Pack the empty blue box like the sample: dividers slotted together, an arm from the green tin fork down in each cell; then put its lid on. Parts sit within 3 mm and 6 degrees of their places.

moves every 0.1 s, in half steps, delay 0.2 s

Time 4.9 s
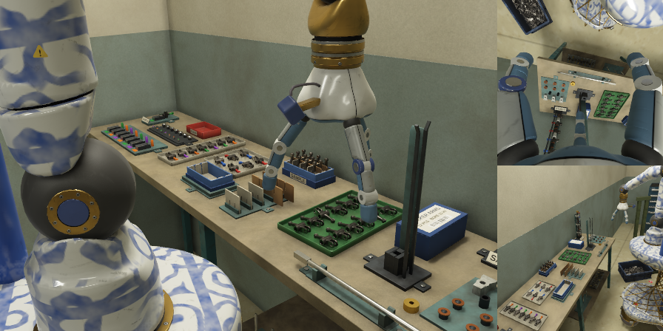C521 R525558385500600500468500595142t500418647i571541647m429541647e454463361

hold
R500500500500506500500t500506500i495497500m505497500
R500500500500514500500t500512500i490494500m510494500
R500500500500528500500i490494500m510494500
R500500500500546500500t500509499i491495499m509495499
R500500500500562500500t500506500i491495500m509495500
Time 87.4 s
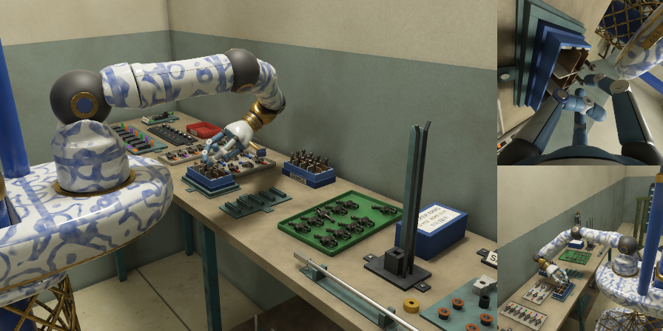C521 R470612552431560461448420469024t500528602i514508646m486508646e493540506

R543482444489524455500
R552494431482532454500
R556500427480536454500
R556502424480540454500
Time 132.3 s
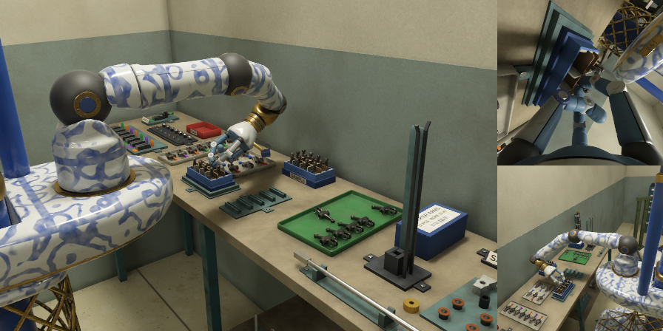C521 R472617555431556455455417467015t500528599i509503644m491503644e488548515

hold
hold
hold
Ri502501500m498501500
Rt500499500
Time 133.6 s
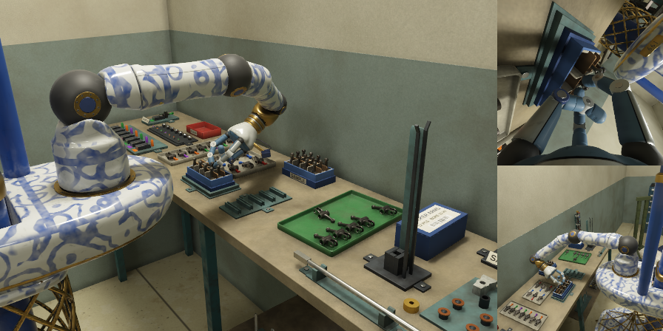C521 R472617555431556455455418466021t500527598i513506644m487506644e488548515

Rt500500501
Rt500499500i499500501m501500501
R501496501501500499500t500500501i501501502m499501502
R507486504504500493500t500501500
R513472506509500487500
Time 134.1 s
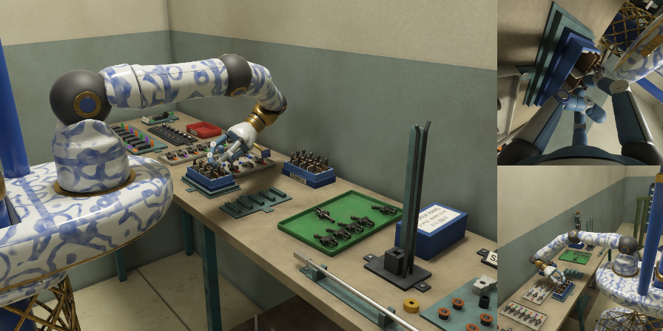C521 R472617555431557455455418466021t500527599i513507645m487507645e488547515

R514460502513500477500t500501501
R516454488510504468500m501500500
R528464461501514460500t500500502e516404438
R542480436489524455500t500500502
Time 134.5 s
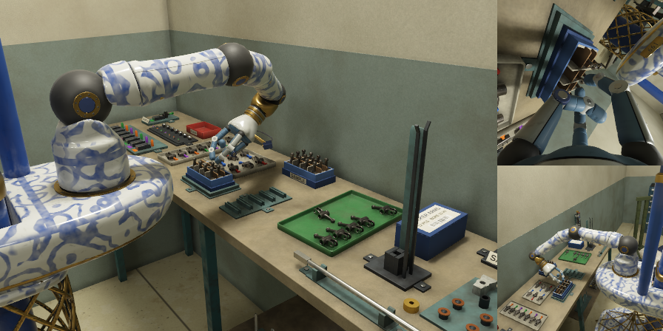C521 R475611556439568459444427461024t500528600i514508647m486507647e490533509

R553492421481532456500t500500502
R558500415478536456500
R560504414480538454500
R558502412482538454500
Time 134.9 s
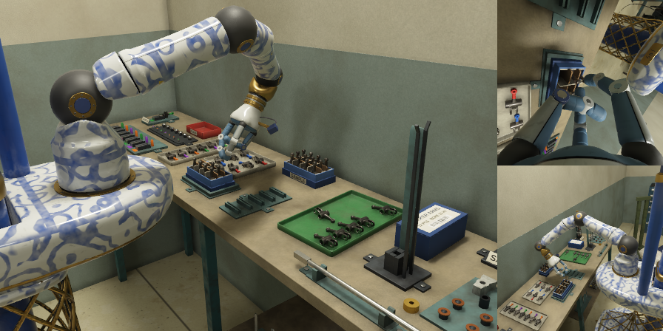C521 R485608543456581462418446480023t500528602i514508647m487507647e491516497

R558502412484538455500
R557504414487540455500
R557504414488540454500
R558502412491542454500
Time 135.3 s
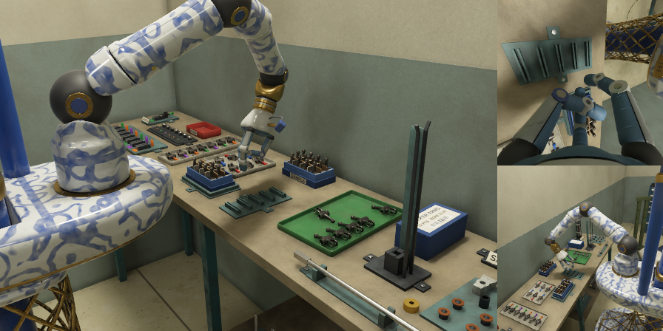C521 R498609524474589462404476511023t500528602i514508647m487507647e488503488

R557504414495542455500e477458466
R557504414498542455500
R557504414499542456500
R557504414502542456500
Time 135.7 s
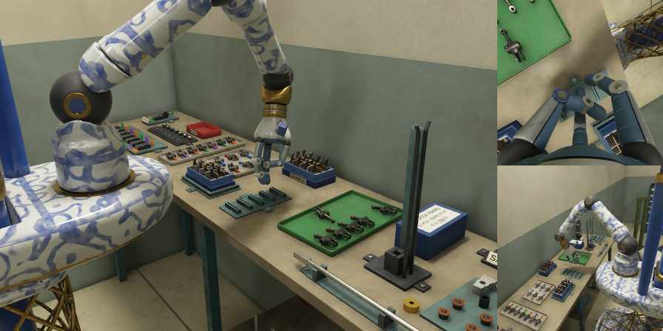C521 R512611506492593463409509541023t500528602i514508647m487507647e483494481

R556506415505542456500
R553512418505538459500
R542526436504528471500
R530538455502516483500
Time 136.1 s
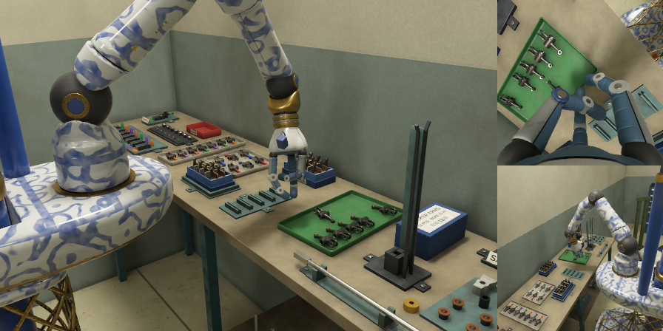C521 R525612488511593466433533567023t500528602i514508647m487507647e479489477

R520538472501508490500
R511530485
R503518494
hold
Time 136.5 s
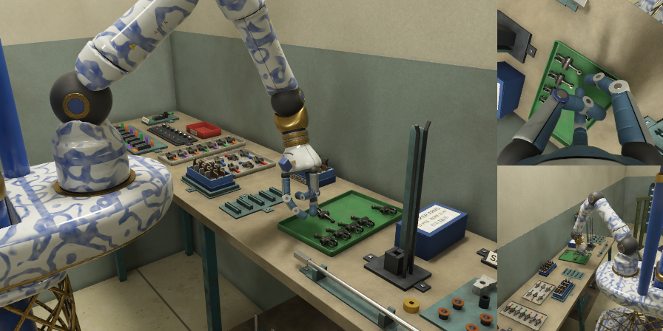C521 R531619479518592466446538575023t500528602i514508647m487507647e482493478

hold
hold
hold
R508510491
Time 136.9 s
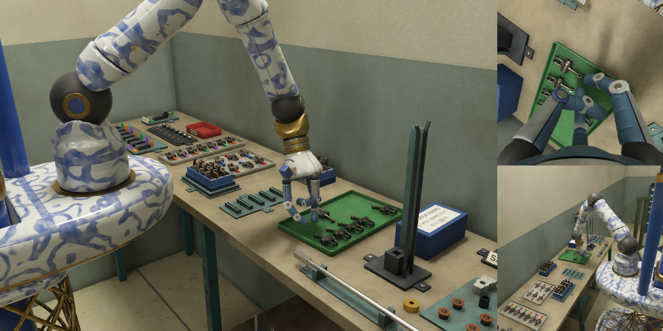C521 R531621479518592466446538575023t500528602i514508647m487507647e483494478

R515520481
R516528477
R512530478
R509528484
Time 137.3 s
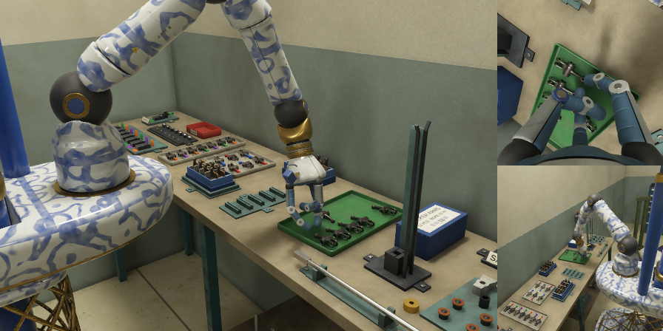C521 R533624475518592466445538575023t500528602i514508647m487507647e485497477

R504522493
R501512499m499501500
Ri500502501m496504502
Ri500505501m494507503
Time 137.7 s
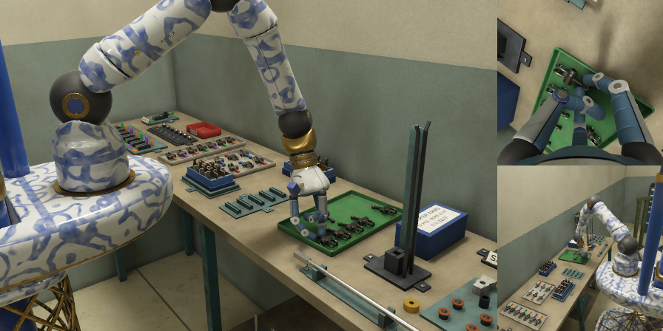C521 R535628474518592466445538574020t500528602i513505646m489505645e487499478

R500508497i501508503m492510505
Rt500500499i490500499m507500500
Rt500500497i484494490m516493490
Rt500500498i485494490
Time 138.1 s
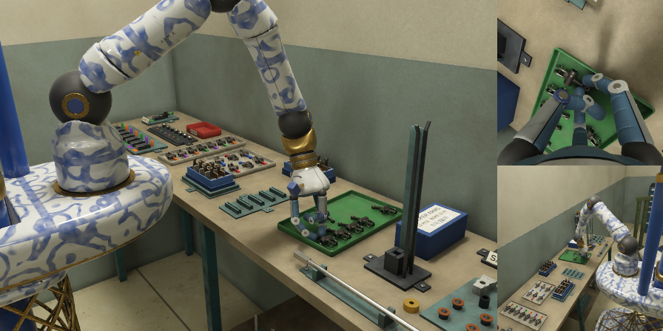C521 R535628474518592466446538575019t500528602i511506646m489506645e487499477

Ri490497493m511497492
Ri490501495m511501494
Rt500500501i490502496
Rt500500502m512501495
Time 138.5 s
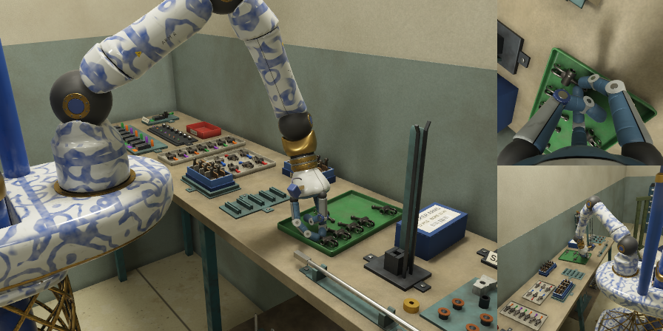C521 R535629473518592466445538575013t500528600i508501643m492501642e488500478

hold
hold
hold
hold
hold
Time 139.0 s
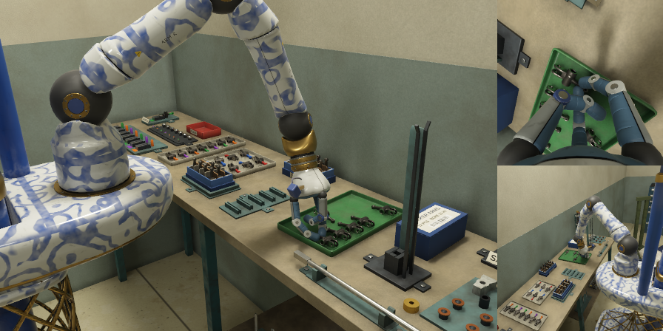C521 R535629473518592466446538575014t500528602i508502643m491502643e488500478

R500484500
R500464500
R496444504500498503500e476464476
R489434515499492507500
R473440535497482519500
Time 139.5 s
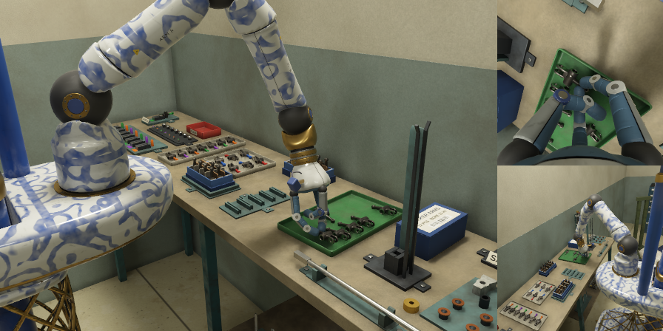C521 R534622474518592466445538574014t500528602i508504644m492503643e485496475

R455452559493472531500
R443468575492466539500
R436480582493462543500
R434486584496460545500
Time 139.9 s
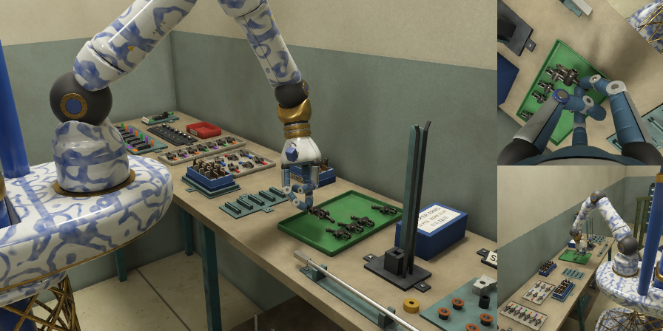C521 R525612484507593464426529561014t500528602i508504644m492503643e481491474

R433486585498460547500
R433486585501460547500
R432486587504460547500
R433486585506462546500
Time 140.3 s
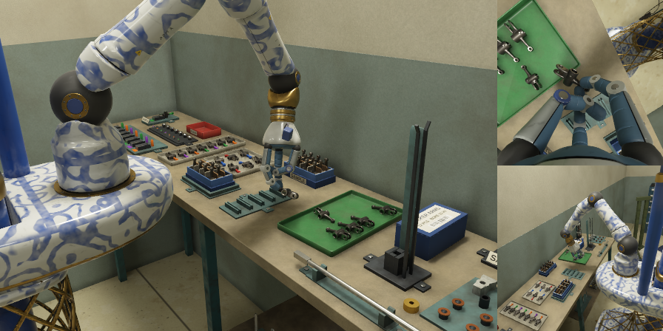C521 R510609502487591461406502535014t500528602i508504644m492503643e483495479

R433486585509462546500e525542526
R433488585512464546500
R433488582513464545500
R433486582516464545500
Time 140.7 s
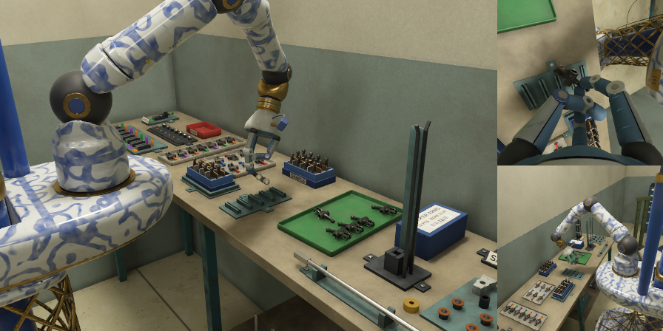C521 R495605520469586460405469507014t500528602i508504644m492503643e488503485

R434486584519466547500
R434486584520468546500
R432488584523470546500
R433486582525472544500
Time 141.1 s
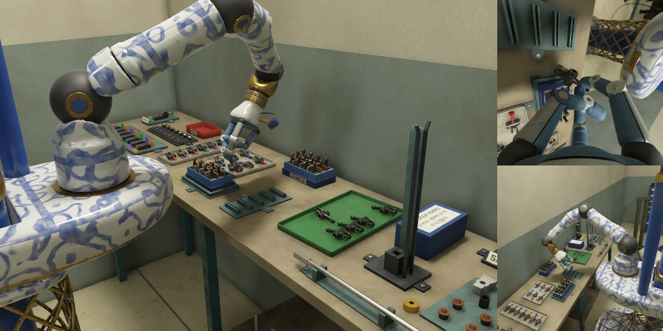C521 R481602537452578460422441479014t500528602i508504644m492503643e491513494

R437490578525474544500
R446500565520478540500
R458514551513484533500
R477524528505492524500
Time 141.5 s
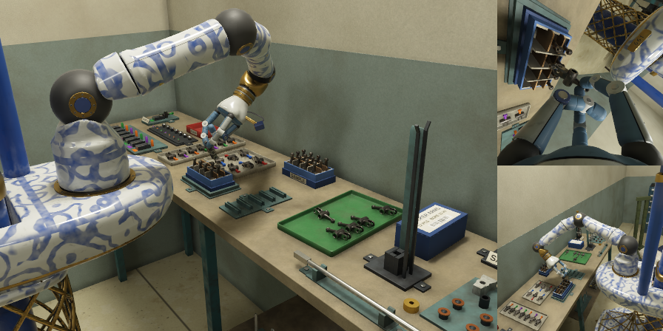C521 R467600553437567460450426455014t500528602i508504644m492503643e491526505

R492530509499498513500
R500520500
R500508500499502501500
R500500500
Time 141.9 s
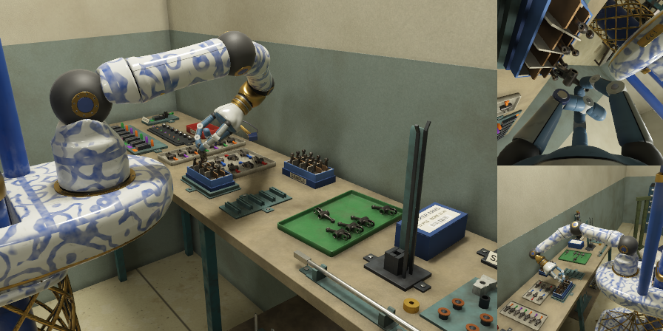C521 R464605557431559459461421452014t500528602i508504644m492503643e490536510

hold
hold
hold
R501508501503500500500t500499500i494500497m507499496
R503516503504500501500m507499497
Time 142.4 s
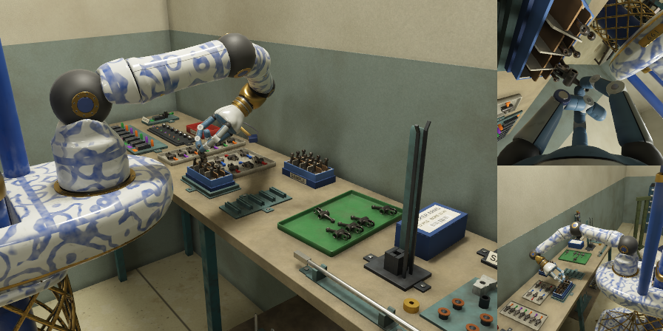C521 R463605557430559459461421453014t500528602i508504644m492503643e491536510

R504520504
R506520505t500500499i493499497
R510516509t500500498
R512510511i495499498m505499498
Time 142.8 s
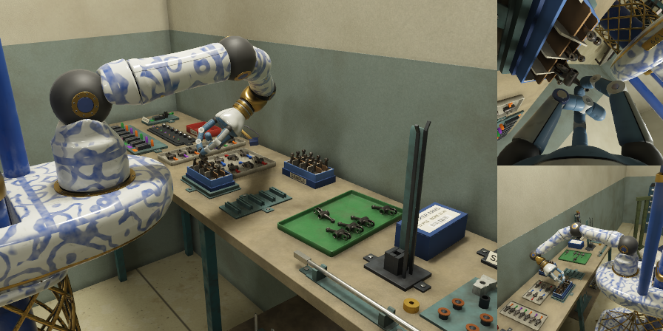C521 R464608558430559460462422451014t500527602i509504644m492503643e491539510

R509508505
R506508500
R503510497
R503512497
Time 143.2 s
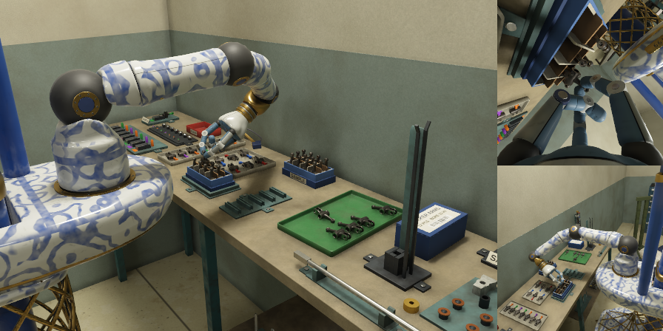C521 R466611559430559460462422451015t500527600i509504644m492503644e490542512

R501510501491500495500
R500508508484500488500
R498512511479500484500
R496514507480500487500
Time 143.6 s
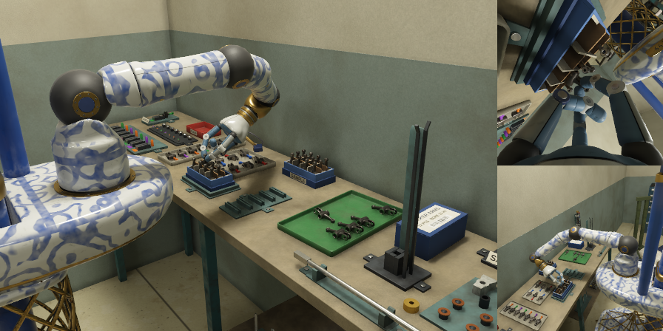C521 R467613559431559458460421454015t500528600i509504644m492503644e488543515

R500512506487500491500
R506510505
R507510504
R506510505
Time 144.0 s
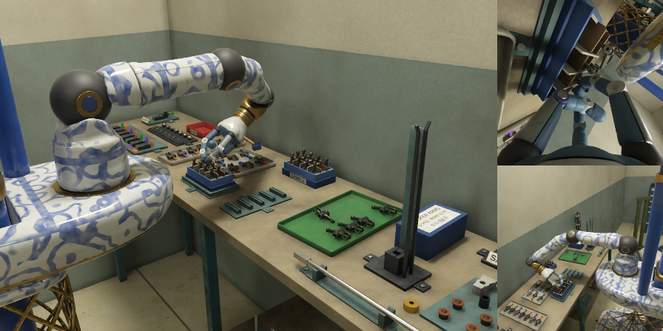C521 R467616561436559451453420464015t500527600i509504644m492503644e484546521

R504506504
hold
hold
hold
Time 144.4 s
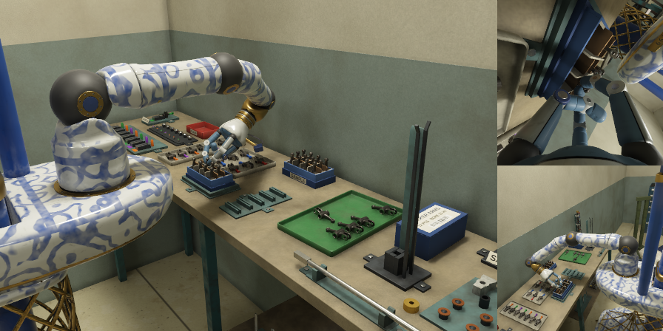C521 R468617562436560451453420464015t500528600i509504644m492504644e483548522

Rt500500499i502501500m498501500
hold
hold
Ri502501500m498501500
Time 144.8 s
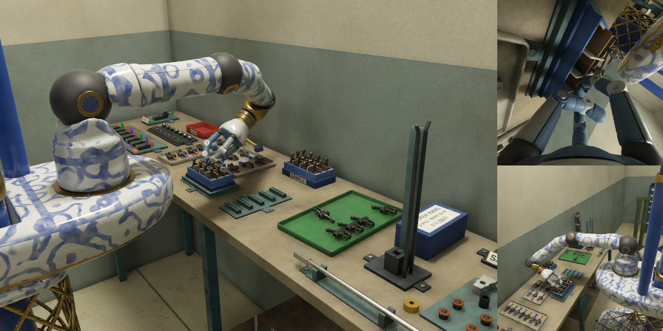C521 R468617562436560451453420464017t500528599i510505644m490504644e483548522

Rt500499500i502501500m498501500
Ri502502500
Rm498501500
Rt500500499i502501500m498501500
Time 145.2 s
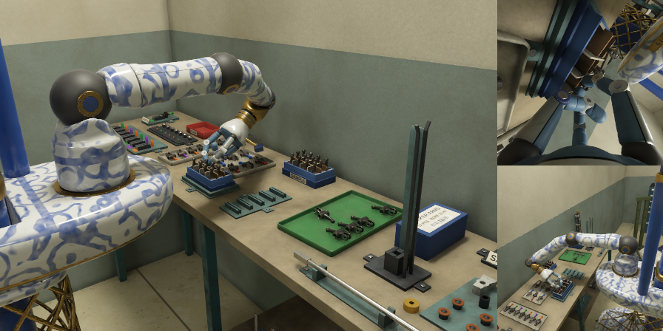C521 R468617562436560451453420464019t500527599i512506644m488505644e483548522

Ri502501500m498501500
Rm498501500
Ri502501500
hold
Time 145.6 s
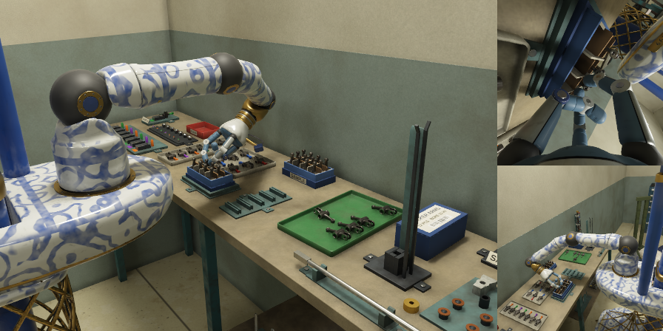C521 R468617562436560451453420464022t500527598i514507644m486506644e483548522

R500498500t500501504
R507486504504500493500t500501505
R513472506509500487500t500501504
R517458502513502477500t500500499i499500501m500501501
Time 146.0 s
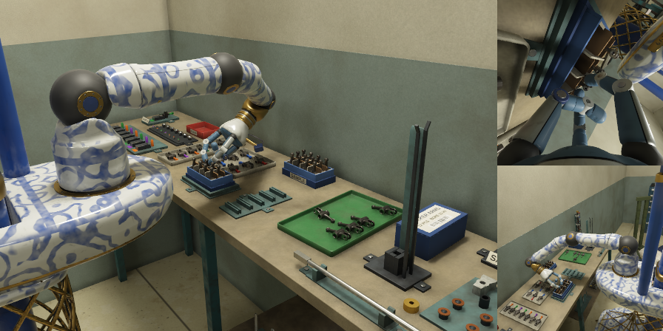C521 R469616562438561452451421463024t500528601i515508644m485507644e483546521

R522454493513506468500t500500498i499500502m501501502
R548464477504514460500i498500502e518416451
R576480461494522456500
R593494452488528457500t500500501m501500501
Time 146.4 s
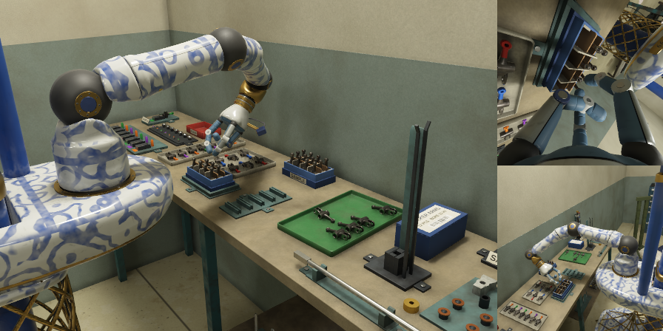C521 R475609561451577459434437461024t500528600i515508646m486508646e487529514

R594500448485530457500
R594502448487530458500t500500502
R595502449490532458500
R597504447491532457500
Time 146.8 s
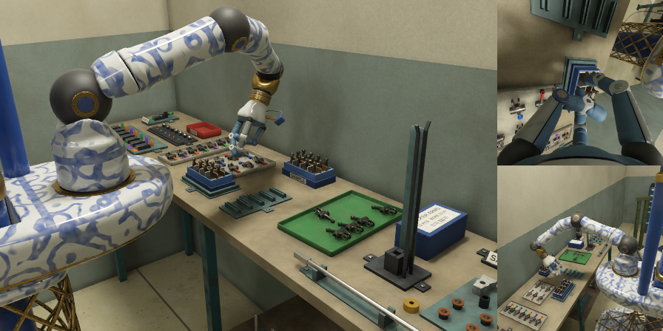C521 R495608551468586461411459482023t500528601i514508646m486508647e488520506

R595504449494534456500
R595502449497534456500
R594502448498534458500
R593504449500534459500
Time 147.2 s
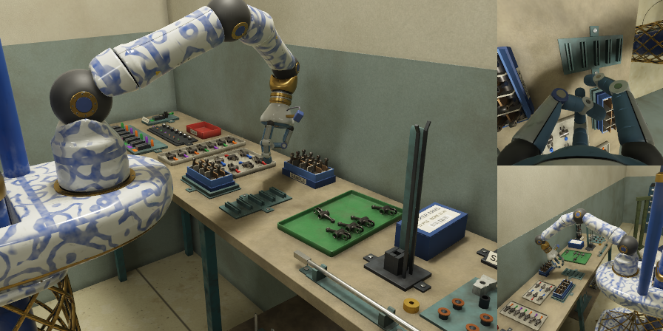C521 R517609540486592463401488508023t500528603i513508646m486508647e488514501

R595504449502536459500
R595504449505536459500e506492473
R595504449507536457500
R597504447508536459500
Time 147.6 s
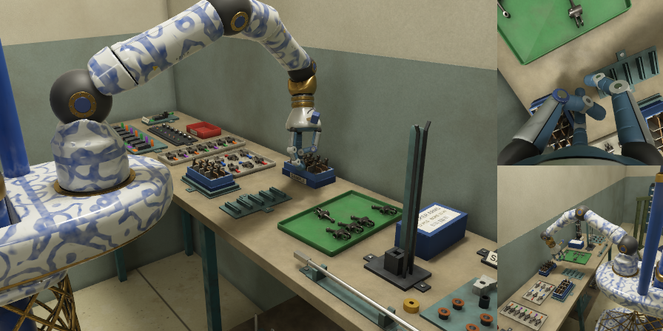C521 R537610529504594466407516534023t500528602i513508646m486508647e489512496

R595504449512534460500
R593506449514534461500
R587512452514532464500
R569526460511522473500
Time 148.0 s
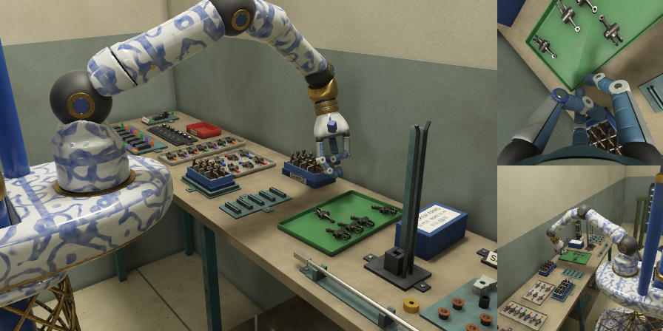C521 R558611518522593470428536559023t500528603i513508646m486508647e491512492

R551538468508514483500
R529540477502506491500
R514534488
R504520496
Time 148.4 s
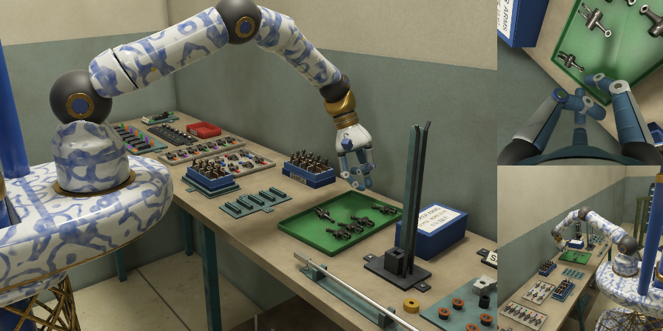C521 R570618511531591471441542569023t500528602i513508646m486508647e494517490

hold
hold
hold
hold
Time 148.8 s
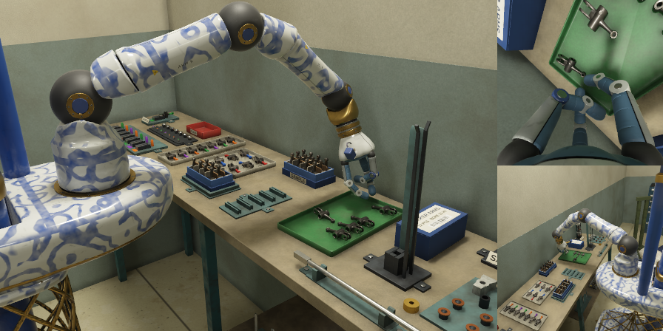C521 R571621511532590472441542569023t500528603i513508646m486508647e495519491

R505510491
R512520484500502500500
R516528479
R513528482
R509526487
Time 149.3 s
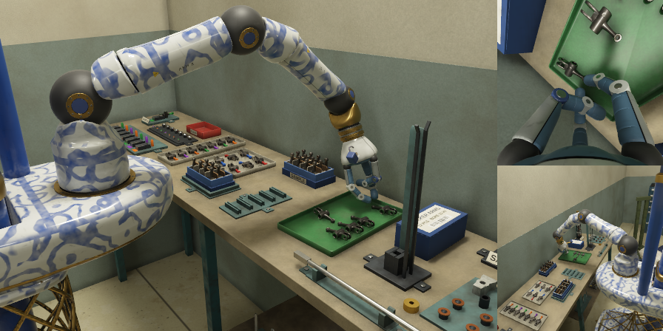C521 R573624508531591471441542569023t500528602i513508646m486508647e496522490

R504522493
R500514497
R500512497500500500500i501502502m499502501
Ri501504503m498505502
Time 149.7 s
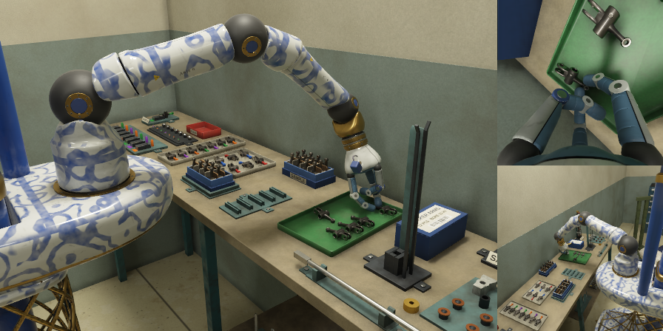C521 R574628507532591472442542569021t500528602i513506645m487505646e497525490

Ri502506504m497508503
Rt500500499i492499500m509499499
R501510499t500500498i484493490m516493490
Ri486493491m515493491
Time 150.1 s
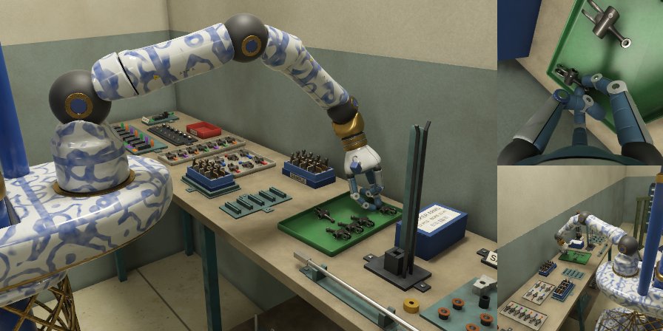C521 R574627506532591472442542570019t500528602i510505646m488506646e497525489

Ri490498493m510497494
Rt500500501i489502495m510501496
hold
Rm509501496
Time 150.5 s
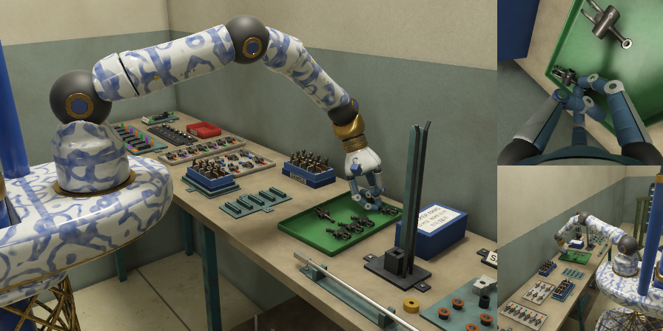C521 R574629506532591472442542569013t500528601i508500643m492501643e497526489

hold
hold
hold
R500486500
R499466501
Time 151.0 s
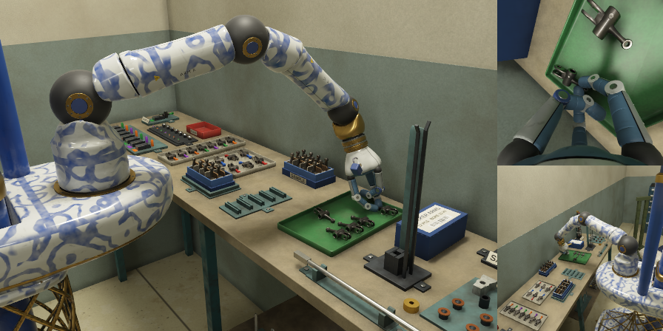C521 R574629506532591472442542569013t500528602i508501644m492502644e497526489

R494446503499498501500
R485436508497496506500
R463440520495490514500
R439450534491482524500e487466499
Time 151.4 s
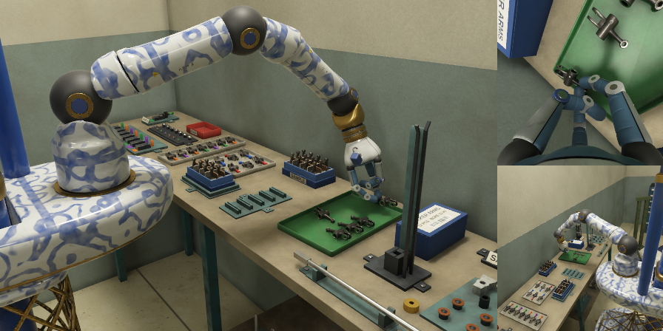C521 R573619507531591471440542568014t500528602i507503644m491504644e495519488

R420468543489478530500t500500501e489476506
R412480549487474535500
R407486551489472536500t500500498
R406486550490474537500
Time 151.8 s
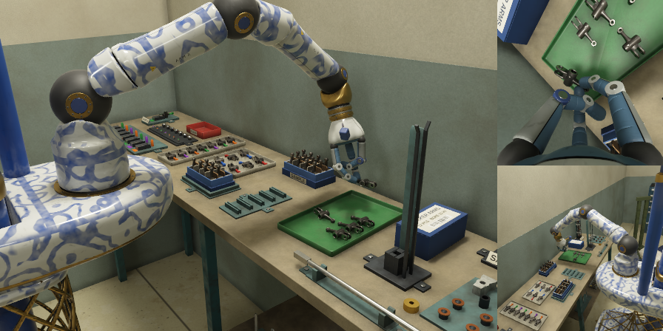C521 R557611515517593468423533554014t500528603i507503644m491504644e492512490

R406488550493474537500
R406488552495472538500
R407488551496474540500
R406488550496474540500
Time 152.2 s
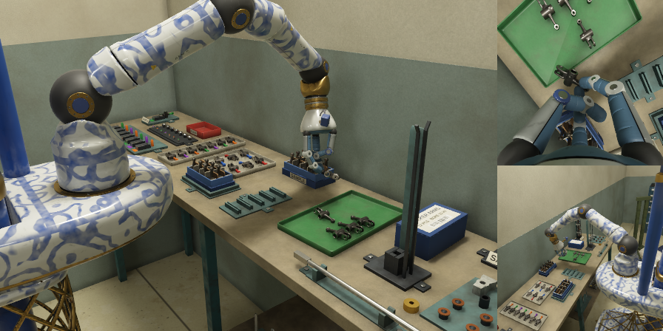C521 R537609525500594465408513536014t500528600i507503644m491504644e490511494

R406488550500474538500
R405488551502474540500
R406488550503474538500
R407488551505474539500
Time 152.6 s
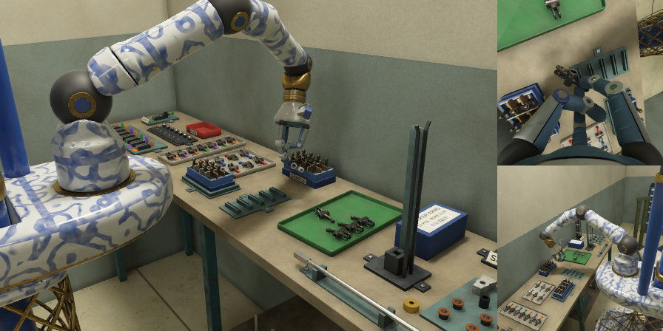C521 R516606535482591462402488517014t500528600i507503644m491504644e489512498

R406488550506476541500e504526520
R406490550507476539500e504530520
R407490551510478539500
R407488551512478541500
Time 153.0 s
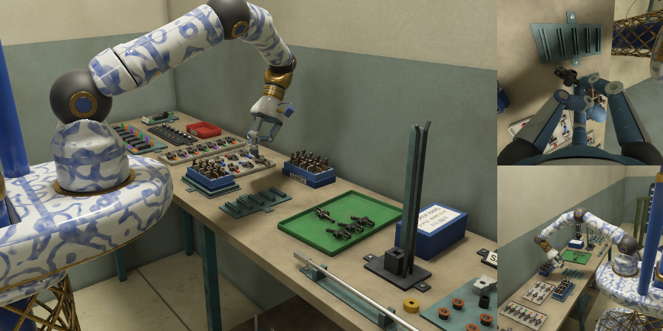C521 R496603545465585460408461498014t500528600i507503644m491504644e488516503

R407488548513478539500
R407488548514480538500
R409488549516482539500
R414492546516482539500
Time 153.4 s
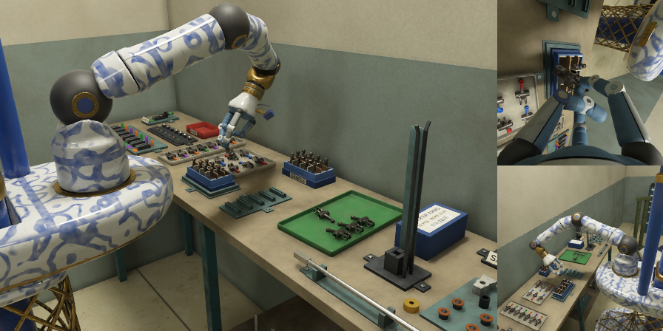C521 R476600556449576460424438480014t500528600i507503644m491504644e488522508

R427502539513486533500
R443514529507490528500
R470524516502496521500
R489530506498500514500
